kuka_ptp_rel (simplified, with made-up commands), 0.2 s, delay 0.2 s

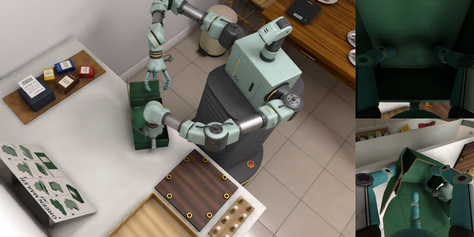R joints 99 67 -93 123 124 -76 8, 429 -220 133, 16 45 -88, 31 82 48, 70, tips 0 -44 146, 37 21 147, -37 21 147. L joints 93 1 -105 68 -113 95 -133, 553 -28 18, 2 5 -100, -98 -18 -3, 77, tips 0 47 146, 40 -24 145, -39 -23 147. Torso joints 258. Base. Camera 953 569 1489, -33 -38 -86, -86 50 11

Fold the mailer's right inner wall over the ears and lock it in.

R: PTP_REL {A1 1.93, A2 2.15, A3 -0.63, A4 -0.74, A5 2.83, A6 -1.83, A7 -2.33}
R: GRIP(80.1)
R: SET_thumb({thumb_x 0.0, thumb_y -2.9, thumb_z 0.0})
R: SET_index({index_x 2.5, index_y 1.5, index_z 0.0})
R: SET_middle({middle_x -2.1, middle_y 1.6, middle_z 0.0})
L: PTP_REL {A1 0.03, A2 -0.06, A3 -0.01, A4 0.05, A5 -0.03, A6 0.03, A7 0.10}
L: GRIP(76.3)
